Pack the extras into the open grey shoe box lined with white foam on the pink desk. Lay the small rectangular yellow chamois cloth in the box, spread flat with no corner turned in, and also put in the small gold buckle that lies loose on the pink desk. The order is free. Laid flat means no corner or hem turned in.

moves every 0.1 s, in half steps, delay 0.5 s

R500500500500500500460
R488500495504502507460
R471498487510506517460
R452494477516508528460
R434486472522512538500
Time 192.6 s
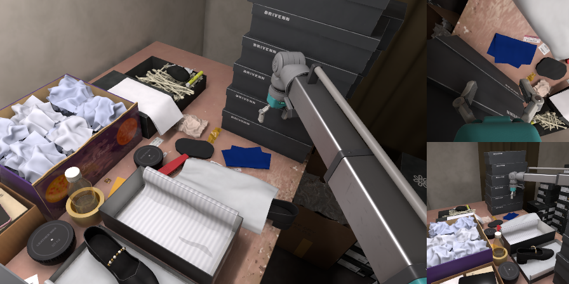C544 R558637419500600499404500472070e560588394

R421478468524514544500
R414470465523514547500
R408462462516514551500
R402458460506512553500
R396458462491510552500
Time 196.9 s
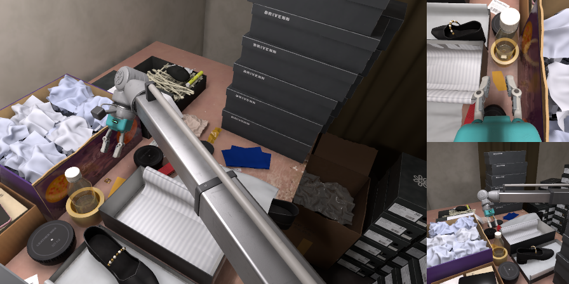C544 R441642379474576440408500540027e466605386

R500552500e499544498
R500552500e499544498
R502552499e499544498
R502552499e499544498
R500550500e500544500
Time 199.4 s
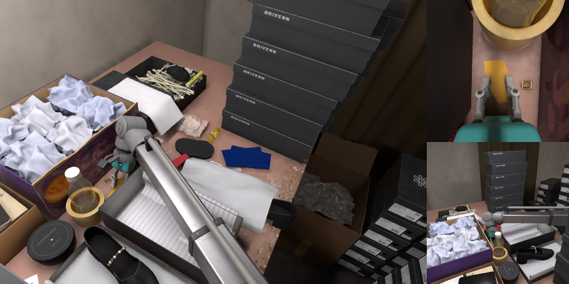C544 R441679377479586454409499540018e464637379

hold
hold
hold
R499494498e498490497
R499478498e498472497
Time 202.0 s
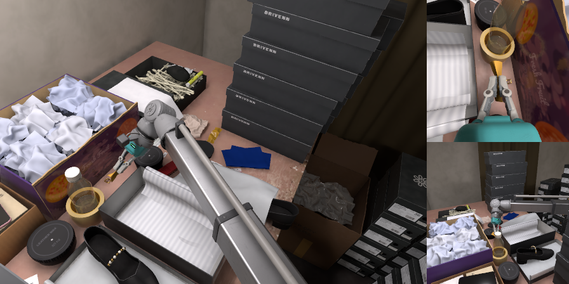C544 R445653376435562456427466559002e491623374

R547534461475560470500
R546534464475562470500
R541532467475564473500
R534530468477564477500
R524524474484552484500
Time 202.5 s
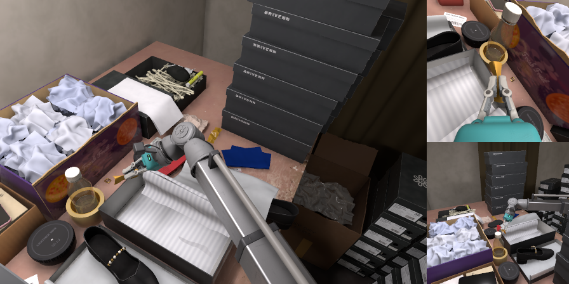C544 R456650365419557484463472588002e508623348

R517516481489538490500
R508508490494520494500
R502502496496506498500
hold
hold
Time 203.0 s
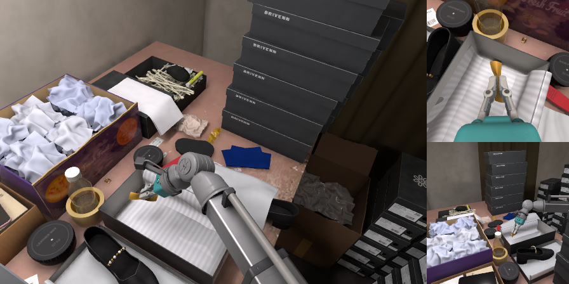C544 R467659356435575513515497599002e511623326

hold
R500508500e500510500
R500526500e500526500
R500542500e497540499
R500550500e497544499
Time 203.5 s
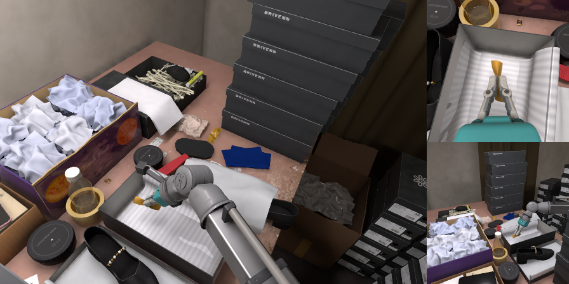C544 R468661354439577517528500596002e511623324

R500546500e499544498
R500536500e502538499
R500520500e502522499
hold
hold
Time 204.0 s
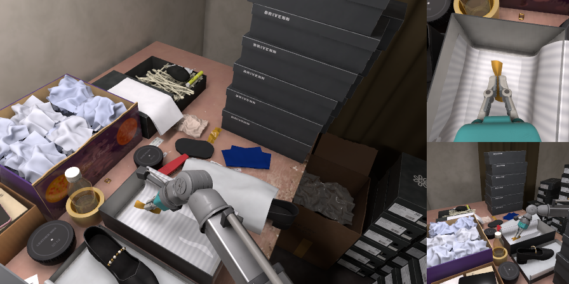C544 R468668354440578517528500596002e511630324

hold
hold
R500512500498502489500
R498522501495502480500
R498522501495500480500
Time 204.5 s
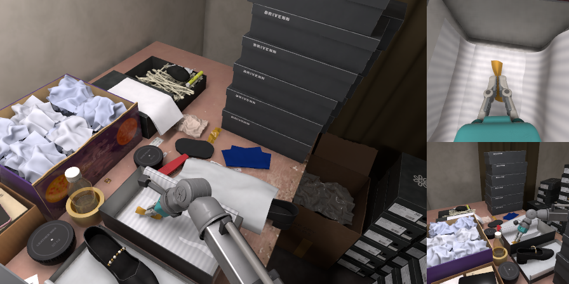C544 R468673354439577517528500596002e511636324

R500516500494500482500
R500510500496500489500
R498506501498500492509
hold
R498504501501498497519
hold
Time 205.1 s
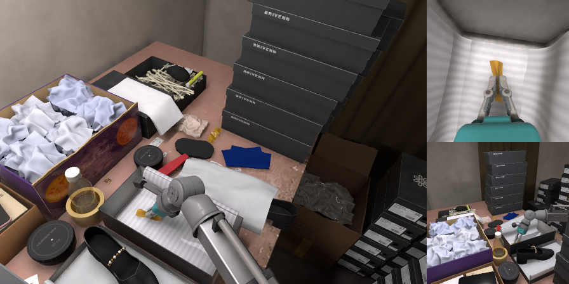C544 R468677354449585515528500596002e505636326

R498504501499498498523
hold
R500500500500498500514
R502488499504500511500
R503478501507504524500
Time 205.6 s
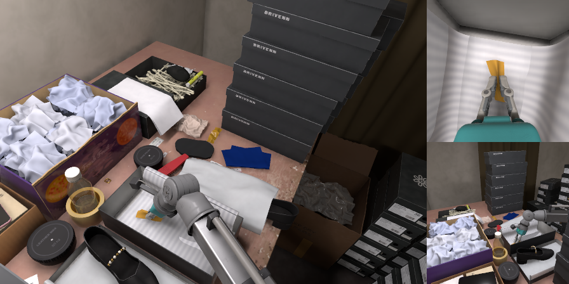C544 R468678354454587514528499596013e504636326

R504476500506502522500
R500484500504500514500
R500492500502500508500
R500496500
hold
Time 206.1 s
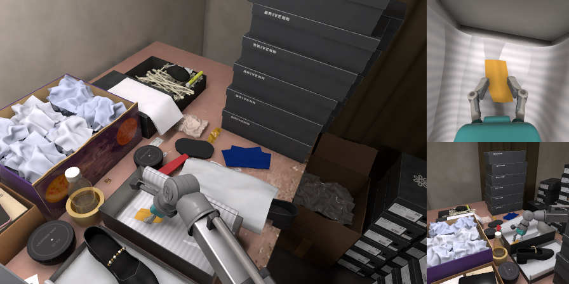C544 R468677354449585515527499596042e507636325

hold
hold
hold
hold
hold
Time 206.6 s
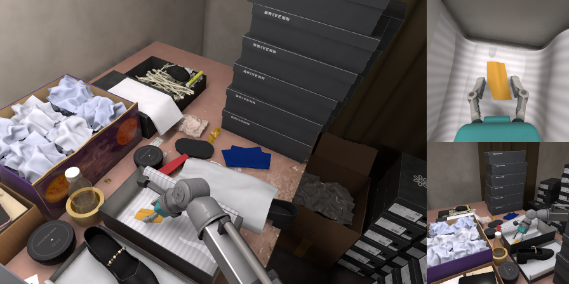C544 R468674354441579518528499596044e510636324

hold
hold
R500498500498500501463
hold
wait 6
R500500500
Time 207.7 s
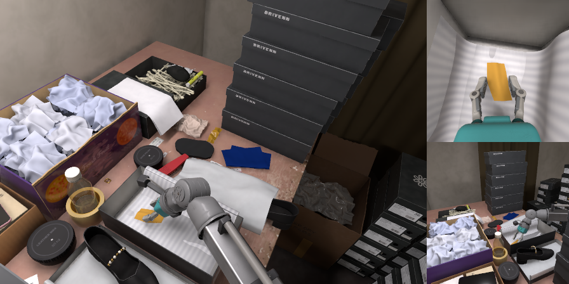C544 R468674354441579517528500596030e510636324

R502506499499500494500
R503514498496500486500
R502516499495500484500
R500514500495500484500
R499510498497500488500
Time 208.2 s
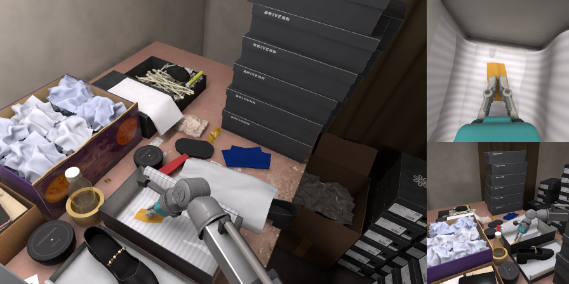C544 R468674354441579517528500596004e510636324

R499506498498500492510
R500504500500500496500
R500502500501498497520
hold
R500502500499498498519
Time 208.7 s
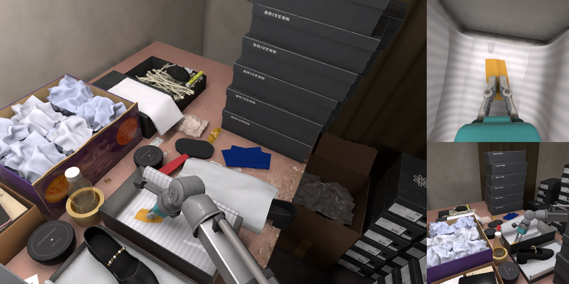C544 R469678354450586514528500596004e506636325

hold
R498500501500500500513
R500492500503500510500
R502476499505502525500
R504474500505502525500
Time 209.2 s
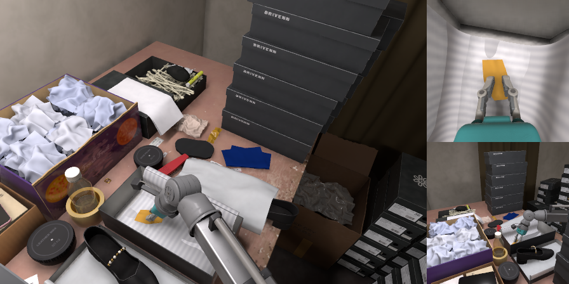C544 R469678354453587514527499596024e505636326

R502486499
R500496500502500503500
hold
hold
R500494500e498494501
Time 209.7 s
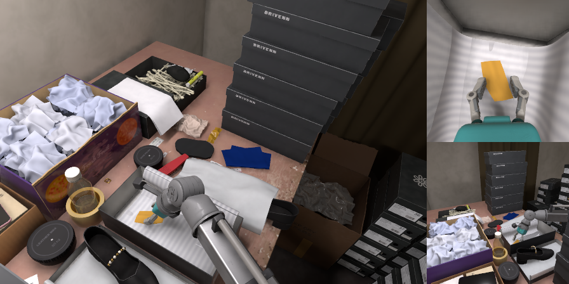C544 R469675354444581516528500596044e510636324

R500480500e498480501
R500468500e498468501
R500464500e498466501
R500474500e498474501
hold
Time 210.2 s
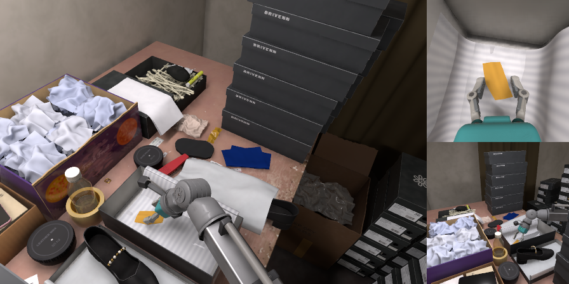C544 R469674354441579517528500596044e510635323

hold
hold
hold
R492490507502492508484
R485478514506480518500
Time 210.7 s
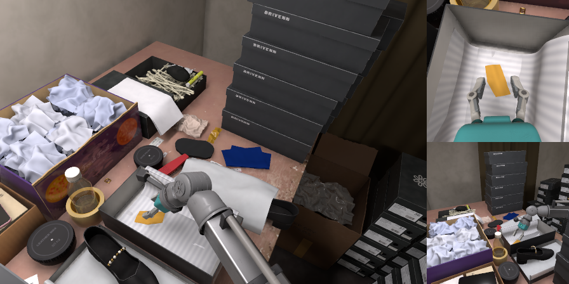C544 R469667354441579517528500596044e510629324

R475466520512472528500
R466454525514466536500
R456448531514464538500
R445448540508466537500
R433464544491474524500
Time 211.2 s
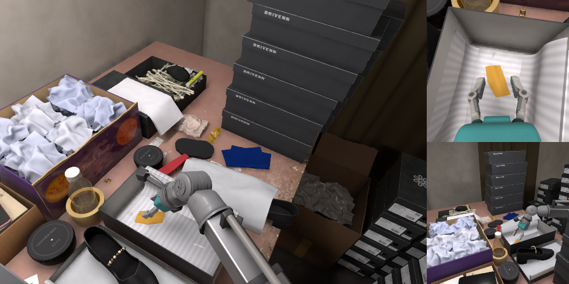C544 R468666355437576516524499597043e511629326

R428482547474480511500
R426494548475482501500
R429502549485478495500
R438516548497474488500
R445528549507472480500
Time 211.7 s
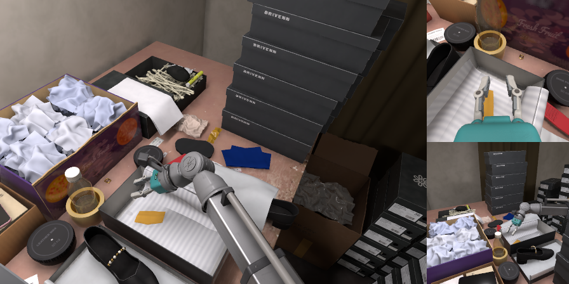C544 R456654363415552499495494600028e508629344

R458534539510474478500
R472530528511478479500
R487522517510484485500
R494514510507490491500
R498506504504496495500
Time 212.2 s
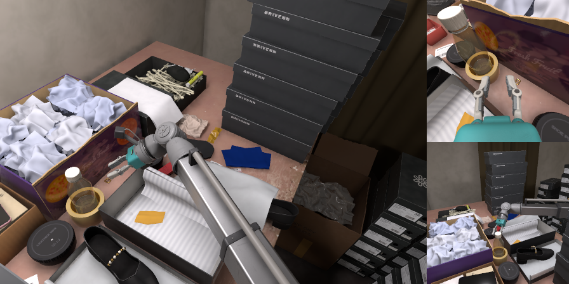C544 R438656377420555474474508596028e486629369

hold
R500500500
hold
hold
R500504500
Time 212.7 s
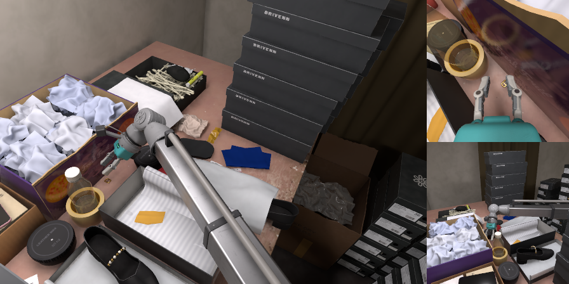C544 R432662383434568468460505592028e477629376

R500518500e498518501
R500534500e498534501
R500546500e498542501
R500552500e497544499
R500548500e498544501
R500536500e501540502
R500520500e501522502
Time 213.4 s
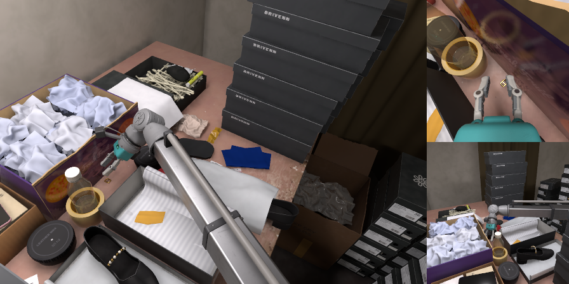C544 R432665383434568468460505592028e477633376

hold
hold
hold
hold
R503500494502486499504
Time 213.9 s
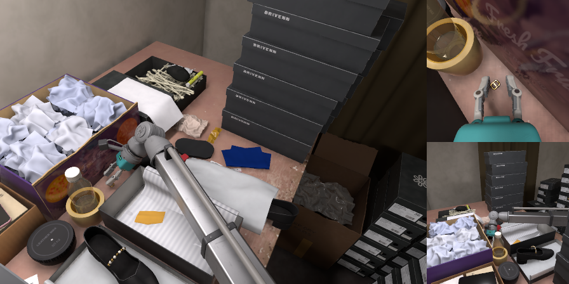C544 R432676383434568468460505592028e477643376

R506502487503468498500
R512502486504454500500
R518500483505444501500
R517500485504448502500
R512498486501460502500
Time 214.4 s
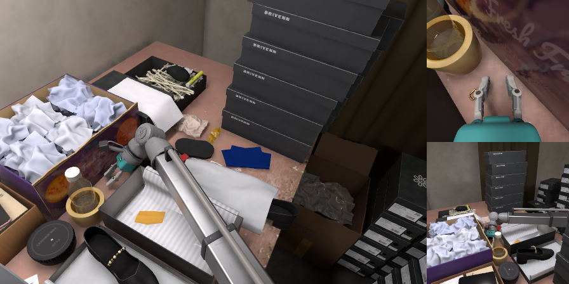C544 R432676382434568467459504591028e476643377

R508498490501472502500
R505498492501482502500
hold
R501500497
hold
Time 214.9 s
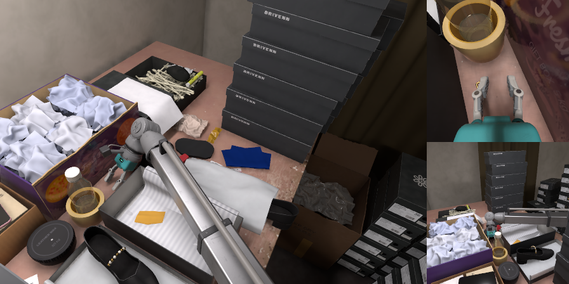C544 R436677378453569445424501566032e471643384

hold
R500500500500498500500
hold
hold
R509500495500492500497
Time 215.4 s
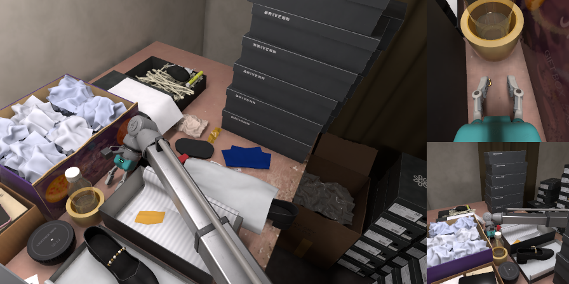C544 R437676377459569441418500557032e470643384

R517502490500486500500
R521502488502482499500
R521502488502482499500
R514500492501488497500
R509502495502494499500
R503506498503496498500
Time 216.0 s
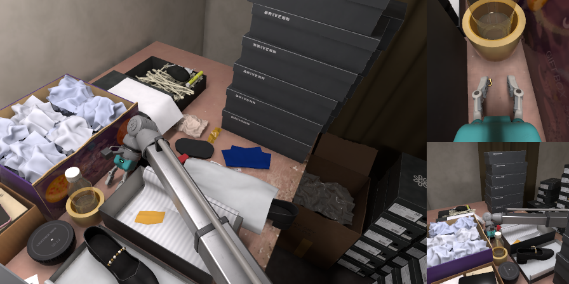C544 R438677376462569439415500553029e470643384

R502508499505498497500
R498508501505500497500
R500506500505500497479
hold
hold
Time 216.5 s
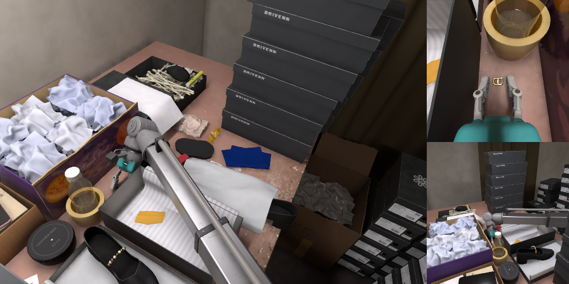C544 R442677374469571436410500543029e470643383

hold
hold
hold
hold
R498496501
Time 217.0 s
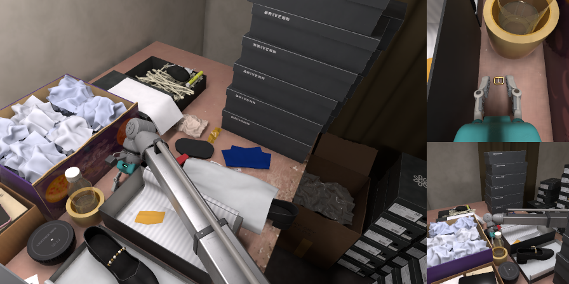C544 R442679374471573438410500543022e469643382

R498484501e501482497
R499466498e502468499
R501450497e503458501
R500444500e504456502
R501442502e503456505
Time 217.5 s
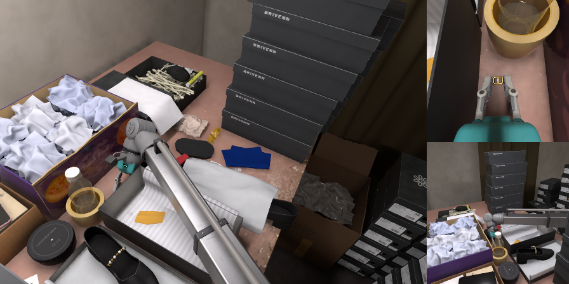C544 R442679374471573438410500543019e469643382

R500448500e503456501
R500460500e500458496
R500476500e499472494
hold
hold
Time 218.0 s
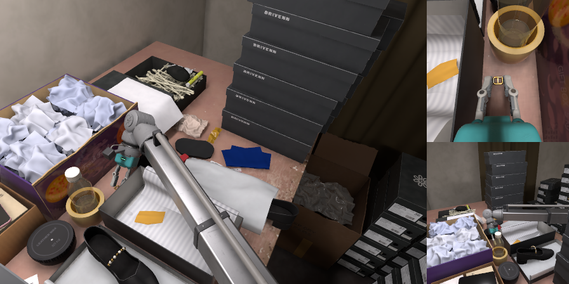C544 R442668374471573438410500543019e469632383

hold
hold
R500492500494510506500
R499480498487522513500
R502466496481534518500
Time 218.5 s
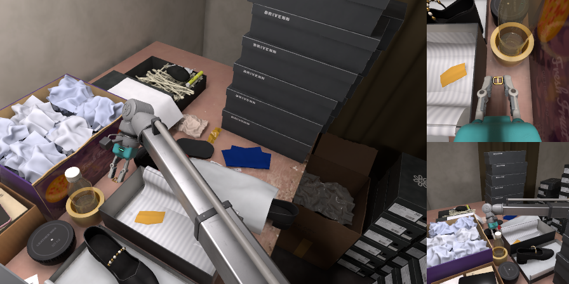C544 R442662374471574439410500543019e469626382

R508456493475542520500
R528456484473544518500
R547464470478544513500
R561482457487542505500
R568498450495538499500
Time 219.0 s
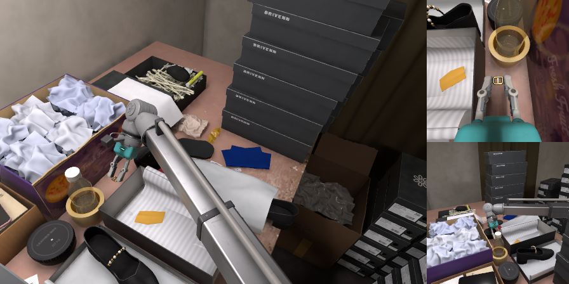C544 R442659374460568438415498552019e476626382

R568508450501536495500
R565514452508538493500
R560516453512538493500
R560514455513540495500
R565514457509544492500
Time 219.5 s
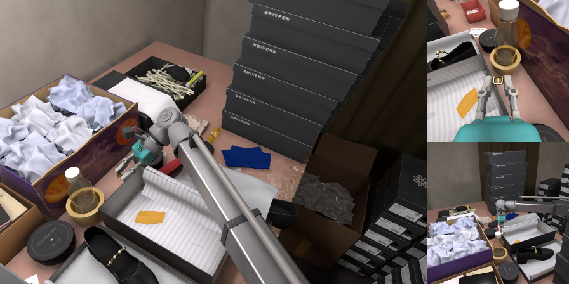C544 R453651366430552450443502582019e500626365

R572516457505548488500
R578520456500554484500
R580522455495558484500
R565516464496548489500
R546510475496536493500
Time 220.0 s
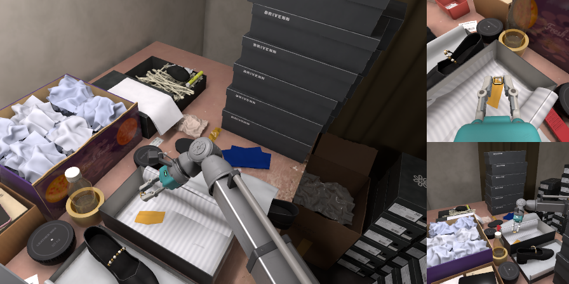C544 R470654354421558482476497597019e521626336

R523506488498520497500
R507504496499506498500
R500502500
hold
R499500498
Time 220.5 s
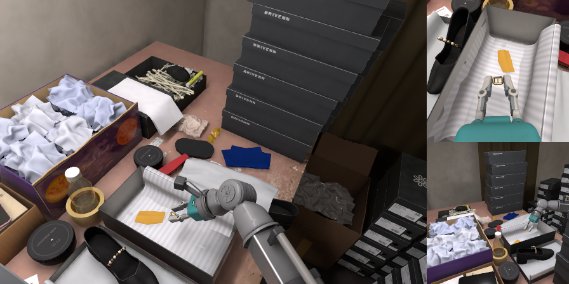C544 R489659343428568517522499597019e535626310

R500510500e500510500
R500526500e500526500
R500542500e500538500
R500548500e497544499
R500550500e497544499
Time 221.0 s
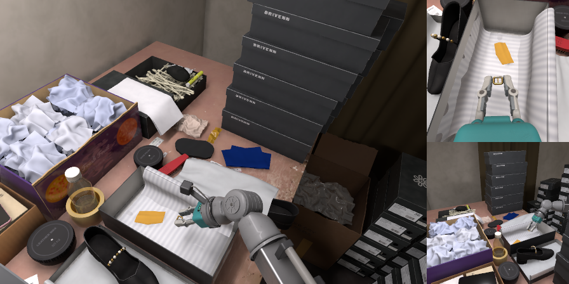C544 R491659342430569520528500596019e536626309

R500544500e500544500
R500530500e502532499
hold
hold
R500506500499500494500
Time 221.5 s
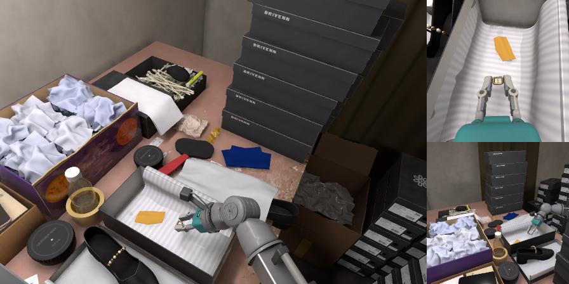C544 R491669342431569520528500596019e535636309

R500514500497500488500
R498516501496500486500
R498514501496500489500
R500508500498500492500
R500504500500500496510
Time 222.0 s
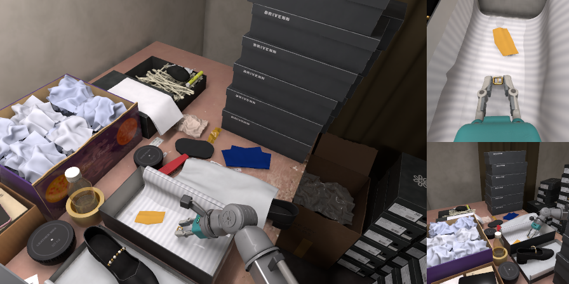C544 R491674342431569520528500596019e535640309

R499502498499500498509
hold
hold
R500498500501500502540
R503484501504502514540
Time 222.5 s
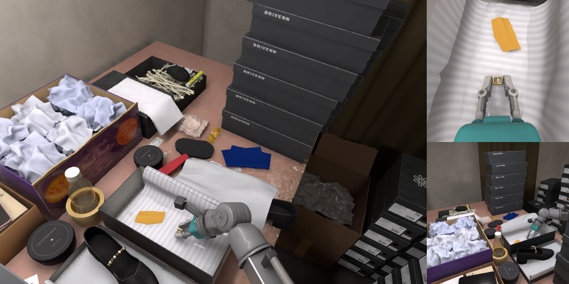C544 R491677342438576518528500596019e532640310

R504470500507502524540
R503478498506500518500
R500492500
R498498501
hold
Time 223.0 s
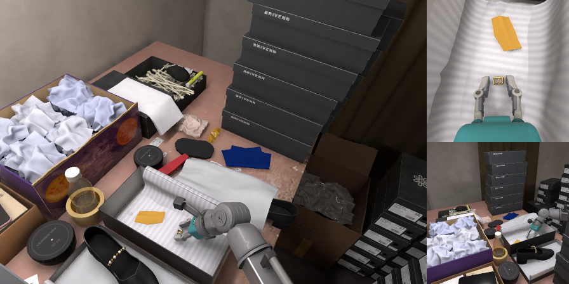C544 R491677342437575518528500596032e533640309

hold
hold
R500496500
R500484500e500484500
R500468500e500470500
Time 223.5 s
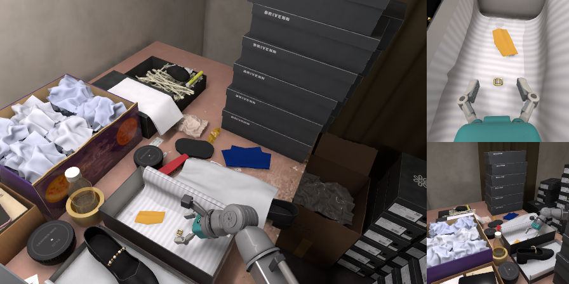C544 R491673342430568521528500596069e536640308

R500454500e502460499
R500444500e504456500
R500444500e503456498
R500446500e503456498
R500446500e502456499
